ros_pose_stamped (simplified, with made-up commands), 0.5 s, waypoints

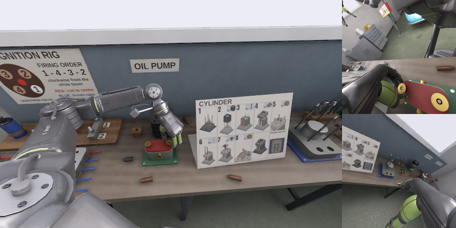R 364 -471 371, 0 0 -100, 100 0 0, 96, tips 15 -12 123, 21 106 124, 4 106 125, -13 107 122, -28 104 102. L 396 200 102, -1 -1 -100, 27 96 -1, 25, tips 21 -23 125, 23 -65 125, 5 -61 124, -10 -42 56, -22 -41 51. Base. Head 28 42. Camera 95 38 574, 66 35 -67, 47 -89 0
right_pose: {position: {x: 0.3638, y: -0.4710, z: 0.3707}, orientation: {x: -0.707, y: -0.707, z: 0.000, w: 0.001}}
right_gripper: {position: 0.0960}
right_thumb: {thumb_x: 0.0149, thumb_y: -0.0120, thumb_z: 0.1231}
right_index: {index_x: 0.0211, index_y: 0.1056, index_z: 0.1242}
right_middle: {middle_x: 0.0039, middle_y: 0.1063, middle_z: 0.1253}
right_ring: {ring_x: -0.0125, ring_y: 0.1067, ring_z: 0.1216}
right_little: {little_x: -0.0281, little_y: 0.1044, little_z: 0.1022}
left_pose: {position: {x: 0.3963, y: 0.2003, z: 0.1022}, orientation: {x: -0.135, y: -0.991, z: 0.004, w: 0.002}}
left_gripper: {position: 0.0249}
left_thumb: {thumb_x: 0.0209, thumb_y: -0.0233, thumb_z: 0.1247}
left_index: {index_x: 0.0234, index_y: -0.0654, index_z: 0.1253}
left_middle: {middle_x: 0.0054, middle_y: -0.0610, middle_z: 0.1244}
left_ring: {ring_x: -0.0098, ring_y: -0.0416, ring_z: 0.0562}
left_little: {little_x: -0.0219, little_y: -0.0414, little_z: 0.0508}
base: {forward: 0.0000, left: 0.0000, turn_left: 0.000}
head: {pan: 0.484, tilt: 0.735}

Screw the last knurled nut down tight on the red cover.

right_pose: {position: {x: 0.3640, y: -0.4715, z: 0.3705}, orientation: {x: -0.707, y: -0.707, z: 0.000, w: 0.001}}
left_pose: {position: {x: 0.3832, y: 0.2211, z: 0.1362}, orientation: {x: -0.030, y: -1.000, z: 0.003, w: 0.003}}
left_gripper: {position: 0.0342}
left_thumb: {thumb_x: 0.0155, thumb_y: -0.0220, thumb_z: 0.1241}
left_index: {index_x: 0.0234, index_y: -0.0711, index_z: 0.1254}
left_middle: {middle_x: 0.0064, middle_y: -0.0712, middle_z: 0.1254}
left_ring: {ring_x: -0.0098, ring_y: -0.0403, ring_z: 0.0646}
left_little: {little_x: -0.0218, little_y: -0.0400, little_z: 0.0573}
base: {forward: 0.0000, left: -0.0001, turn_left: 0.001}
